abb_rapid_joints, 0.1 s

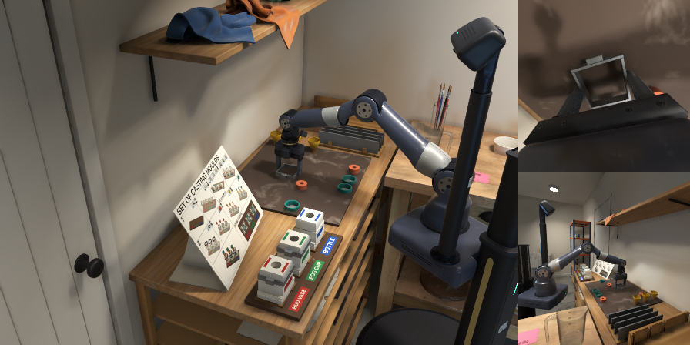R joints -21 64 44 0 72 84, 645 229 42, 1 0 -100, -88 -47 -1, 79. Torso joints 511. Base. Camera -743 1324 1050, 72 -49 -50, -57 -82 -1
MoveAbsJ [-21.4,63.6,43.7,-0.4,72.2,83.5], vmax, fine, tool0;
g_MoveTo 78.7;
Set_torso [511.0];
Set_base [0.0,0.0,0.0];

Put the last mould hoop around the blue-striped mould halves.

MoveAbsJ [-23.4,58.3,48.1,-0.4,73.3,85.5], vmax, fine, tool0;
g_MoveTo 69.3;
